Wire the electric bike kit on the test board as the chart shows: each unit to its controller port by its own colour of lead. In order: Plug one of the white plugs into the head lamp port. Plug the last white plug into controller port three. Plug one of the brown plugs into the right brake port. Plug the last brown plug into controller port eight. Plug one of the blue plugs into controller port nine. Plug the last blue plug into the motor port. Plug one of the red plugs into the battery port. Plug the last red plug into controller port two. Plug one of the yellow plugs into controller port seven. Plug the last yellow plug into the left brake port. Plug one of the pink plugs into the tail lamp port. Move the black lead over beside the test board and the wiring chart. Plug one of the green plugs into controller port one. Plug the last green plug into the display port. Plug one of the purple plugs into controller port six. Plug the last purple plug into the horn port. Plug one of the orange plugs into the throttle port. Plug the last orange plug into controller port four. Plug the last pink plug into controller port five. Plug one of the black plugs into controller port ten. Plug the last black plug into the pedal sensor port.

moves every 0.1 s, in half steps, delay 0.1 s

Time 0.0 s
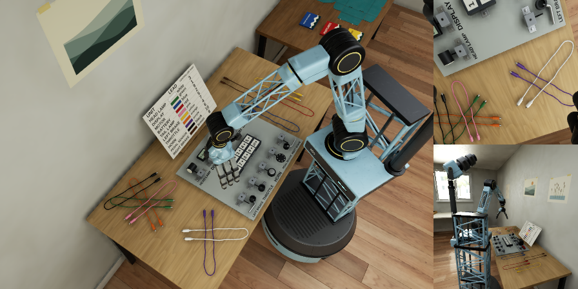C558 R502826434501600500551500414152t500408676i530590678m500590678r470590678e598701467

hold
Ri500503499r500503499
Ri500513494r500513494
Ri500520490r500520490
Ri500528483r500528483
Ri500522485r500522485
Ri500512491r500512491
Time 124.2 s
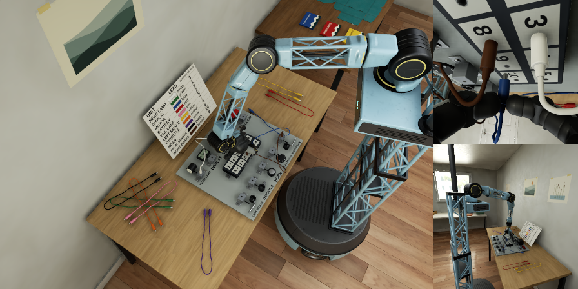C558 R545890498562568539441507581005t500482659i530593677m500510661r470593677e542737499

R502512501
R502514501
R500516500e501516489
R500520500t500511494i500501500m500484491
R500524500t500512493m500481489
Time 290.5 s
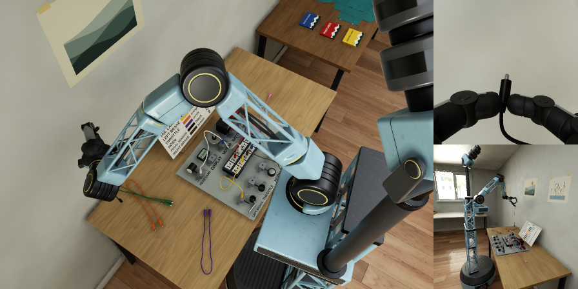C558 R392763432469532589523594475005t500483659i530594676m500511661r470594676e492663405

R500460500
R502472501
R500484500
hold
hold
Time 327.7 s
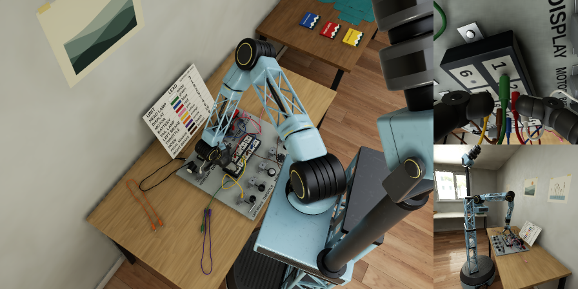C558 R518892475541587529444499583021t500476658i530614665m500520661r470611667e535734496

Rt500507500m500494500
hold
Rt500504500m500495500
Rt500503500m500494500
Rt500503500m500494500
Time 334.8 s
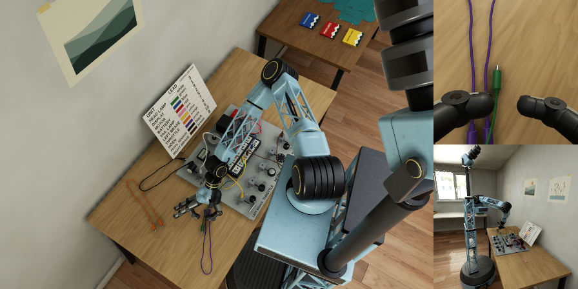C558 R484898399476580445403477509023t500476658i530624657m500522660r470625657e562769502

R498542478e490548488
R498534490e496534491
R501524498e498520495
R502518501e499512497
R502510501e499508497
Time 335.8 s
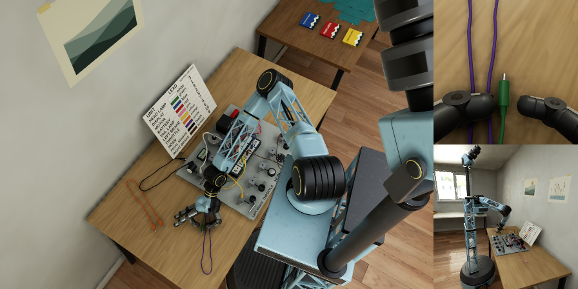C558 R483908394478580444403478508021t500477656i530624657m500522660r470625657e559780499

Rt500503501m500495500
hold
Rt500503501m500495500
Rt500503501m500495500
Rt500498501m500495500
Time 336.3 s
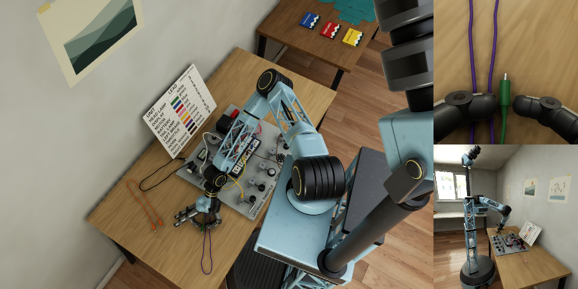C558 R484908394478580444403479508014t500480656i530624657m500517660r470625657e559780499

Rm500495500
Rm500495500
Rt500498502m500495500
Rt500498502m500495500
Rm500495500
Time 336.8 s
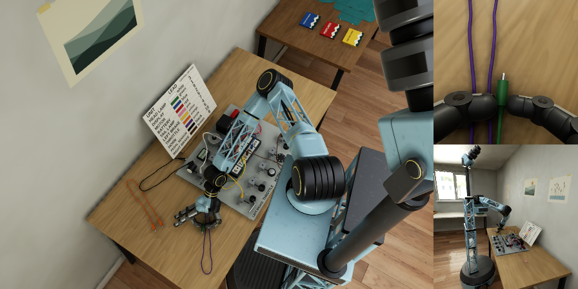C558 R483908394477580444403478508007t500479656i530624657m500509660r470625657e559780499

Rt500500502m500499500
Rt500507499i500497503m500491494r500497503
Rt500513496i500493506m500482488r500493506
R497504501t500516493i500493506m500476482r500493506
R497488501t500516492i500492506m500475482r500492506
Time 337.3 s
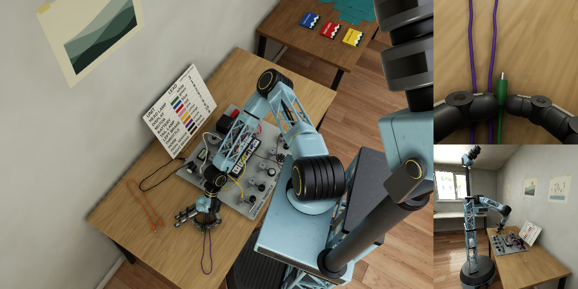C558 R484908394477580444403478508005t500480657i530620661m500509661r470620661e559780499

R497470501t500516492i500492506m500474481r500492506
R499446497t500517491i500492506r500492506e513468509
R500430500i500492505r500492505e517456511
R500434500i500492505r500492505e511454510
R501452498i500492505r500493504
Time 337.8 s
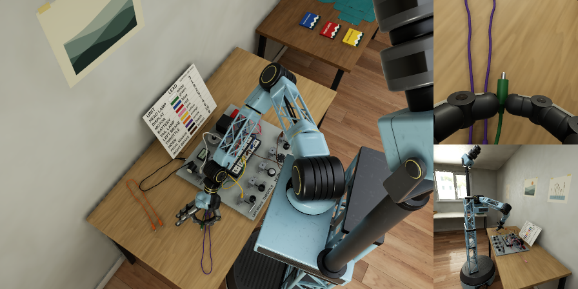C558 R483896395477580444403478508005t500481658i530608669m500509662r470608670e562773501

R499476497i500492505m500473480r500493504
hold
Rr500495502
hold
R502498501r500496502
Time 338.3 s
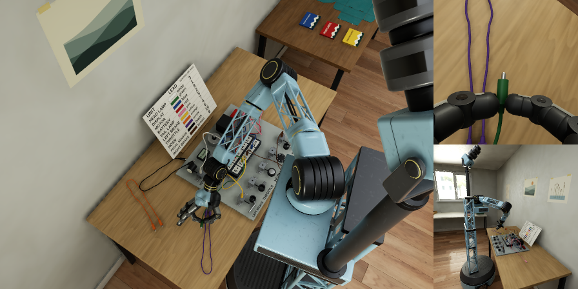C558 R483892395477580444403478508005t500481658i530600675m500509662r470599674e562768502

R497484510505504498500r500496502
R492468523511508497500e522486505
R488448536518514496500e530474507
R484430548524518492500e523456508
R479414557528522490500e508436506
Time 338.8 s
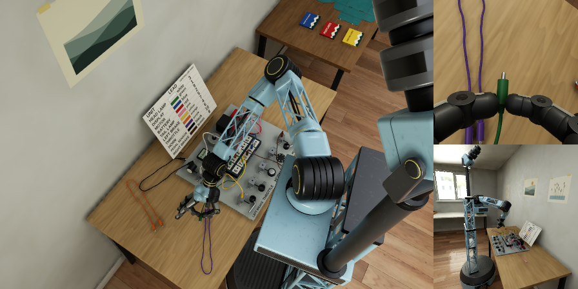C558 R481883401476585454403479513005t500481658i530599675m500509662r470595676e566765503

R477408562531524489500e489418503
R475404566533524488500e468402497
R477404569534522486500e455388490
R489416578536524483500e454386485
R506432587538526479500e457392480
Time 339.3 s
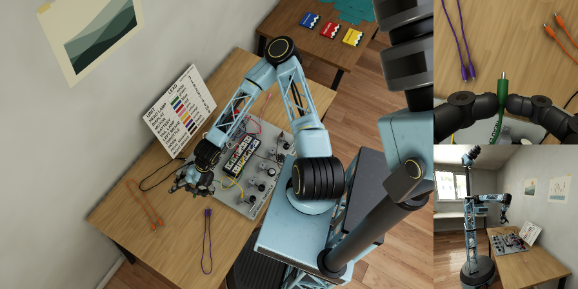C558 R476859420480597486406485529005t500481658i530599675m500509662r470595676e563742503

R529460596537526477500e467412481
R545484600537526477500e470432480
R549498605535526476500e469448482
R543502608536524474500e460460481
R536514609536524469500e439480479
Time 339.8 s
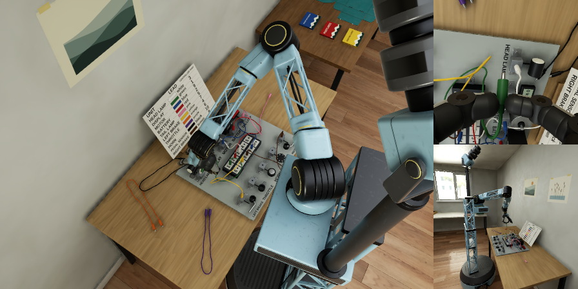C558 R486852447501598520413491548005t500481658i530599675m500509662r470595676e556720499

R528532607538526466500e417508482
R517554601538528461500e392542477
R509572595537528459500e380570475
R506586584535526459500e382594472
R504592574531520462500e392606469
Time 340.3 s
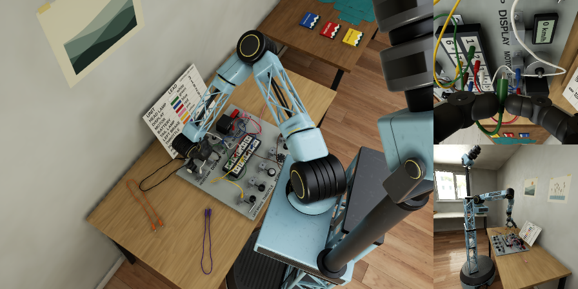C558 R493865475539581544425500567005t500481658i530599675m500509662r470595676e536726495

R504594549522512475500e422604473
R501590523512506486500e453592482
R503570508
R502550501
R501528498
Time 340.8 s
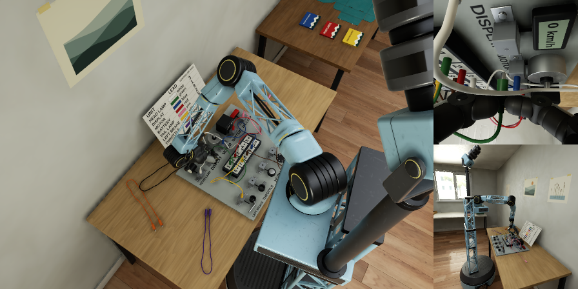C558 R494886484556567549432503574005t500481658i530599675m500509662r470595676e519749489

hold
hold
hold
R496508498508500493500
R495518497515500488500
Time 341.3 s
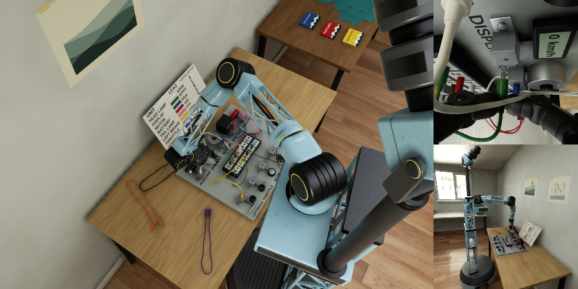C558 R494888484556566550432503573005t500481658i530599675m500509662r470595676e518752489

R494522495514498487500
R495516497510498489500
R500514500505500494500
R498514499
R498516499
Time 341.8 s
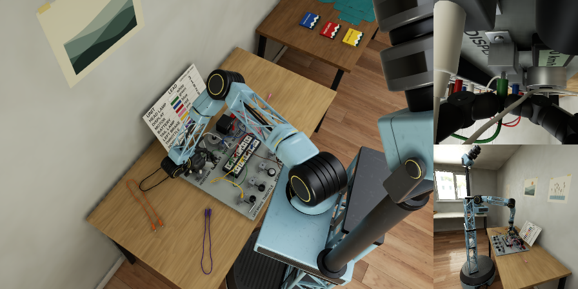C558 R493893484561556555432502573005t500481658i530599675m500509662r470595676e508760483

R500518500
R500522500
R501524498
R501520498
hold
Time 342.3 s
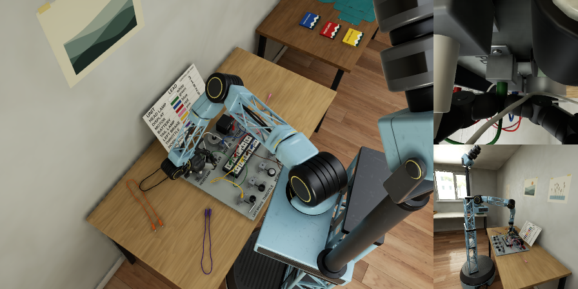C558 R493896484561556556432502573005t500481658i530599675m500509661r470595676e507763482

hold
hold
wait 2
Rt500516491i500502499m500475483r500502499
Rt500509495i500511493m500488490r500513493
Rt500499499i500515491m500506497r500517491
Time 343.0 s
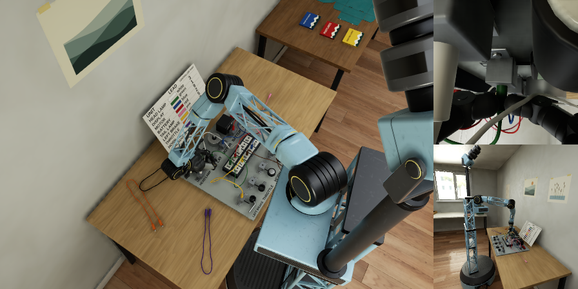C558 R493897484561557555432502573005t500481659i530602673m500509661r470598675e507763482

Rt500495501i500521485m500513499r500521487
R498504499503500499500t500494501i500516487m500515500r500516489
Rt500494500m500510501r500512491
Rt500495499i500505496r500508493
Ri500503497r500504496
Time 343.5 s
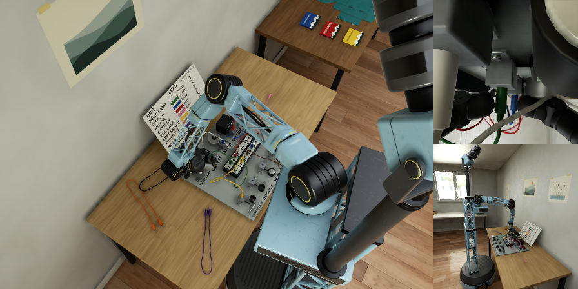C558 R493897484561556556432502573024t500476659i530619662m500522660r470622660e507764482

R497494496t500498499r500503497
R489482487i500505496r500504496e496494498
R479458480496502500500i500505496e505472507
R473430474482506504500i500506495r500503497e523444521
R476410476469512508500t500503500i500503497m500497499r500502498
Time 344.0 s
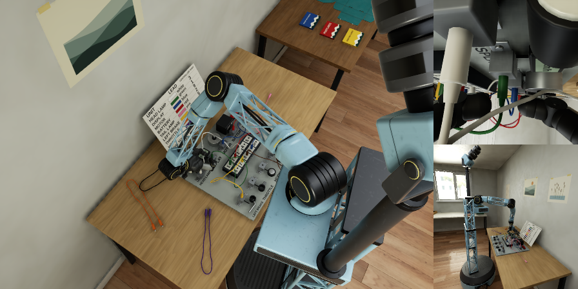C558 R490891480561558554432503573026t500473657i530622659m500523660r470622660e507761482

R488406485455520513500t500501501i500502498m500499500r500503497
R497410492447524515500t500501500i500501499m500499499
R502412496448528518500t500503499i500500499m500496498r500502498e621428554
R504414497448532518500t500501501i500504497m500501501r500505496
R503416495448534518500t500501501
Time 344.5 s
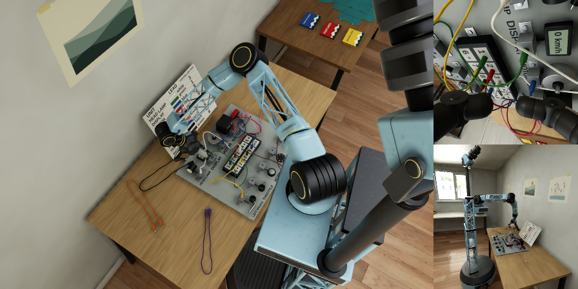C558 R487868476557581513444527579021t500475657i530621661m500520658r470620661e530740494

R505418496449538521500i500503497
R506430485455546526500i500503497
R506448471466554530500
R508476455480560530500i500505496
R507502443494564529500e633516509
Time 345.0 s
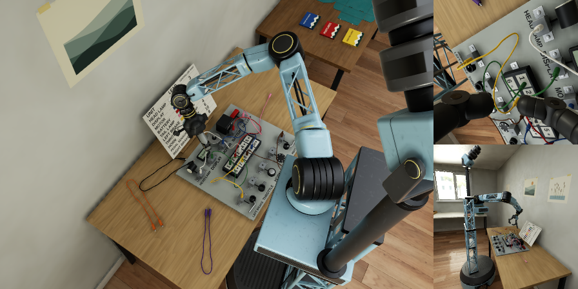C558 R488850470531588464467545583023t500476658i530622660m500522660r470623658e565736503

R505518435505564525500i500502498
R501526433510562523500
R497526437512554520500
R493518449512542515500
R489514460511534513500e486442493
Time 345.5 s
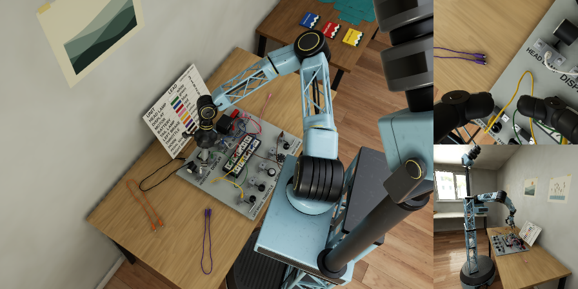C558 R487855453493593465505535593023t500476658i530625657m500522660r470623658e588734503

R485512463510532512500e455422488
R485510463511530510500e438420485
R485508465510528507500e441446487
R481508467510526507500
R479508471510524507500
